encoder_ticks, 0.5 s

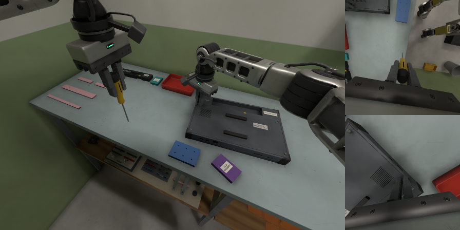R joints 78 16 -83 52 -101 86 87, 579 -130 900, 0 0 -100, 78 63 0, 6. L joints 104 37 -86 102 -76 99 -53, 420 129 1094, 0 -2 -100, -87 50 -1, 21. Torso joints 435. Base. Camera 120 -2 1308, 69 -2 -72, -3 -100 0
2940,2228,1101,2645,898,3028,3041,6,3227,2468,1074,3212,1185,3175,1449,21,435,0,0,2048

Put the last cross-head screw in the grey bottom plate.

2940,2229,1100,2650,898,3028,3045,21,3229,2464,1073,3212,1185,3174,1468,0,434,0,0,2048
